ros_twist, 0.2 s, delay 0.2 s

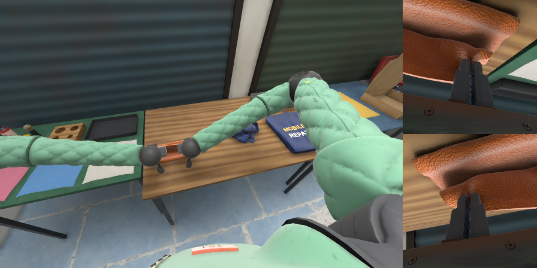R 660 -72 872, 67 0 -74, 0 100 0, 4. L 662 96 873, 68 0 -73, 0 100 0, 4. Base. Head -14 46. Camera 142 -19 1507, 67 -17 -72, -25 -97 0

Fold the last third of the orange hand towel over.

right_twist: {linear: {x: -0.009, y: -0.004, z: -0.053}, angular: {x: 0.00, y: 0.00, z: 0.00}}
right_gripper: {position: 0.000}
left_twist: {linear: {x: -0.004, y: -0.002, z: -0.058}, angular: {x: 0.00, y: 0.00, z: 0.00}}
left_gripper: {position: 0.000}
cmd_vel: {linear: {x: 0.000, y: 0.000}, angular: {z: 0.00}}
head: {pan: 0.00, tilt: 0.00}
